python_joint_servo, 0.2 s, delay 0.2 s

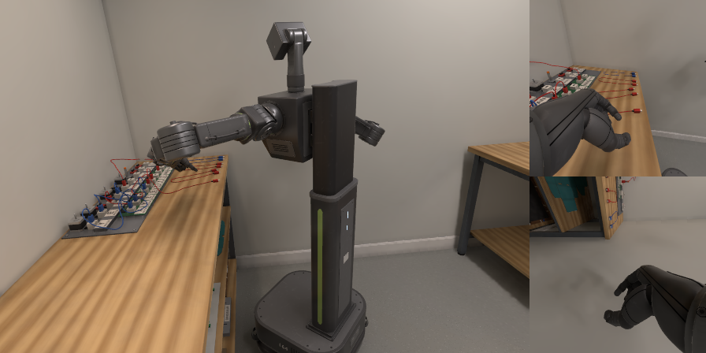R joints -49 38 61 133 68 -48 -58, 344 -495 139, 51 -52 -68, 78 61 12, 17, tips 13 19 104, 13 60 105, 5 36 62, -8 34 55, -18 33 50. L joints 40 94 -58 120 139 -39 -14, 380 258 129, -27 -64 -72, -92 39 0, 14, tips 12 -21 104, 13 -58 105, 5 -36 62, -8 -34 55, -18 -33 50. Torso joints 687. Base. Camera -593 1002 526, 59 -72 -36, -79 -61 -6
right.servo_j([-0.849, 0.656, 1.064, 2.322, 1.187, -0.844, -1.011])
right.gripper.move(0.017)
right.move_thumb(0.013, 0.019, 0.104)
right.move_index(0.013, 0.060, 0.105)
right.move_middle(0.005, 0.036, 0.062)
right.move_ring(-0.008, 0.034, 0.055)
right.move_little(-0.018, 0.033, 0.050)
left.servo_j([0.702, 1.647, -1.014, 2.090, 2.423, -0.673, -0.250])
left.gripper.move(0.014)
left.move_thumb(0.012, -0.021, 0.104)
left.move_index(0.013, -0.058, 0.105)
left.move_middle(0.005, -0.036, 0.062)
left.move_ring(-0.008, -0.034, 0.055)
left.move_little(-0.018, -0.033, 0.050)
torso.move(0.687)
base.move(0.000, 0.000, 0.000)

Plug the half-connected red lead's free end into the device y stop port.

right.servo_j([-0.849, 0.656, 1.063, 2.321, 1.187, -0.844, -1.011])
right.gripper.move(0.016)
right.move_little(-0.017, 0.033, 0.049)
left.servo_j([0.702, 1.645, -1.013, 2.090, 2.421, -0.673, -0.248])
left.move_thumb(0.013, -0.021, 0.104)
left.move_middle(0.005, -0.036, 0.063)
base.move(0.013, 0.004, -0.186)
